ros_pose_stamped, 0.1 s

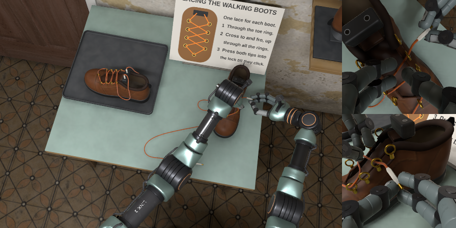R 767 -69 864, 28 85 -44, 93 -35 -8, 0, tips 0 -9 145, 12 7 146, -12 5 145. L 738 5 895, 40 -13 -91, -58 -81 -13, 5, tips 0 12 145, 12 -11 147, -12 -10 147. Base. Camera 131 58 2144, 34 11 -93, 34 -94 1
right_pose: {position: {x: 0.7668, y: -0.0688, z: 0.8644}, orientation: {x: -0.709, y: -0.465, z: -0.415, w: 0.330}}
right_gripper: {position: 0.0000}
right_thumb: {thumb_x: 0.0000, thumb_y: -0.0085, thumb_z: 0.1454}
right_index: {index_x: 0.0115, index_y: 0.0072, index_z: 0.1462}
right_middle: {middle_x: -0.0115, middle_y: 0.0045, middle_z: 0.1454}
left_pose: {position: {x: 0.7383, y: 0.0051, z: 0.8947}, orientation: {x: -0.926, y: 0.312, z: -0.214, w: 0.000}}
left_gripper: {position: 0.0048}
left_thumb: {thumb_x: 0.0000, thumb_y: 0.0116, thumb_z: 0.1452}
left_index: {index_x: 0.0115, index_y: -0.0106, index_z: 0.1468}
left_middle: {middle_x: -0.0115, middle_y: -0.0100, middle_z: 0.1466}
base: {forward: 0.0000, left: 0.0000, turn_left: 0.000}

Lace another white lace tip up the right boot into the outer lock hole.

right_pose: {position: {x: 0.7635, y: -0.0746, z: 0.8774}, orientation: {x: -0.741, y: -0.441, z: -0.390, w: 0.324}}
right_thumb: {thumb_x: 0.0000, thumb_y: -0.0067, thumb_z: 0.1447}
right_index: {index_x: 0.0115, index_y: 0.0042, index_z: 0.1451}
right_middle: {middle_x: -0.0115, middle_y: 0.0043, middle_z: 0.1455}
left_pose: {position: {x: 0.7336, y: 0.0088, z: 0.9090}, orientation: {x: -0.911, y: 0.344, z: -0.228, w: -0.006}}
left_gripper: {position: 0.0304}
left_thumb: {thumb_x: 0.0000, thumb_y: 0.0259, thumb_z: 0.1452}
left_index: {index_x: 0.0115, index_y: -0.0248, index_z: 0.1468}
left_middle: {middle_x: -0.0115, middle_y: -0.0243, middle_z: 0.1466}
base: {forward: 0.0000, left: -0.0002, turn_left: 0.000}
